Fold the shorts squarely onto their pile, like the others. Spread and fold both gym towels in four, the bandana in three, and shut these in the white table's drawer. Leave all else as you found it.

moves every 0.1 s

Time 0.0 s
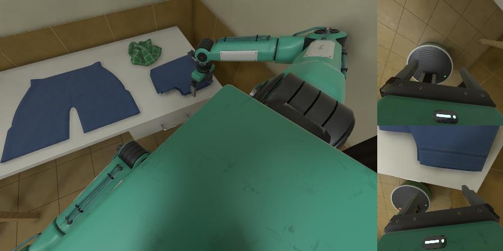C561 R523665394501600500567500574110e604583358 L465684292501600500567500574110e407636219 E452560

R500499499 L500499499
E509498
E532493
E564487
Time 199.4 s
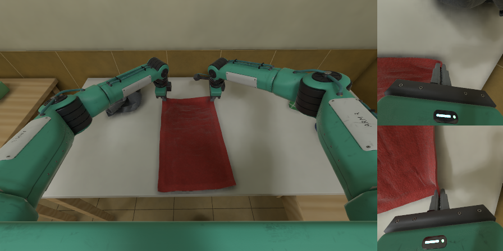C552 R537656413500598521499479598003e591575330 L474655412501598521503479598003e420591326 E500551

R502474484501500500500e516482498 L500474483501498500500e484490499
R502475483501499500500 L501475482501498500500
R501477483501499500500 L502477483501498500500
R501478482501500500500 L502479482501499500500
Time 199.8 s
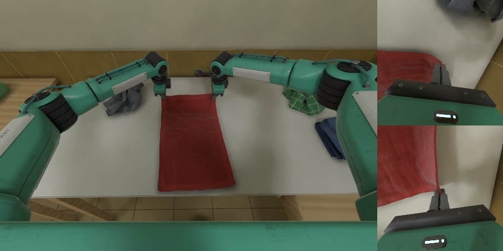C552 R538645407500597523499477597003e600567329 L475645406500597523500477597003e412587325 E500552

R502479481501500500500 L501478480501500500500
R502479480501500500500 L501478478502500500500
R501479479502500500500 L501479478502500500500
R501480478e514486494 L501481478501501500500e487493496
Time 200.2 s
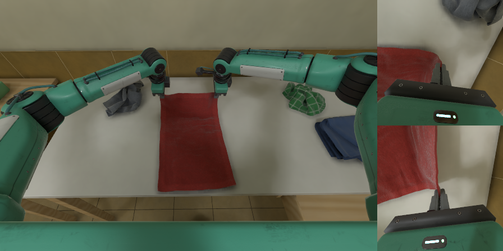C552 R539636398500597526499474597003e608561327 L476636397500597526501474597003e404585323 E500552

R502482478501499500500 L502482477501501500500e488494496
R502483477501499500500 L501484476502501500500e487495495
R502486476502500500500 L502486475
R502487476502500500500 L501487475502500500500
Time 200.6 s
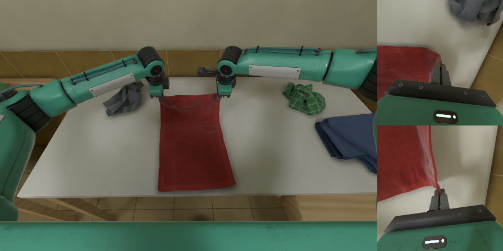C552 R540629388499596529498471596003e615555323 L476629386501596528502472596003e398582320 E500552

R502488476502499500500 L501488475502500500500
R502488476502499500500 L502489474502501500500
R502489475502500500500 L502489473502501500500
R503490474502500500500e511493492 L502490472502501500500e491497495
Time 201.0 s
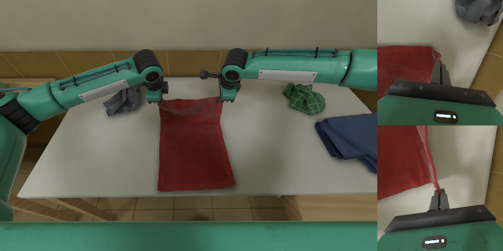C552 R540625378499595532498468595003e621553319 L477625375501595532503468595003e393582318 E500552

R502491473502499500500e511492492 L502491472502501500500e492496496
R502491473502499500500 L501491472502500500500
R502493473502500500500 L502493472502500500500
R502495473502500500500 L502495472502501500500
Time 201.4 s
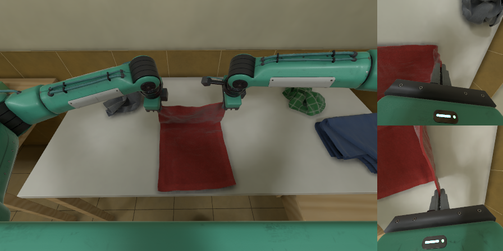C552 R541622366499594535497465594003e627550316 L478622363501594535504465594003e389581316 E500552

R502497474502499500500 L501497472502501500500
R502498474503499500500 L501499472503501500500
R502501473503500500500 L502502472503501500500e495502496
R502504473502500500500 L502504472502501500500e497502497
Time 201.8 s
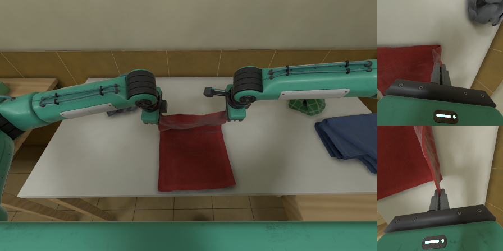C552 R542622355498592539497461592003e631550313 L478622351502592539505461592003e387582314 E500552

R502506473502499500500 L502505472502501500500e498505497
R503507474502499500500 L502507472502500500500e498511496
R503508474502500500500 L502508473502500500500e500521494
R502509474503500500500 L502510473502501500500e502533490
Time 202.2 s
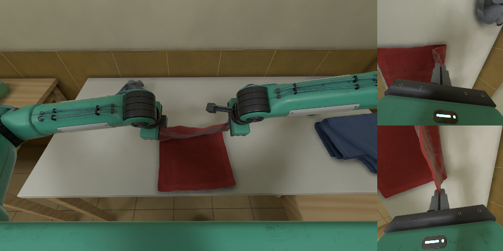C552 R544625344498591542496458591003e634552310 L479625339503591541506459591003e386587312 E500552

R501510475 L501511473503501500500e504538487
R501510475502500500500 L501510474503501500500e504536486
R502511476503500500500 L501510475e505532487
R502512477 L501512476502500500500e505530486
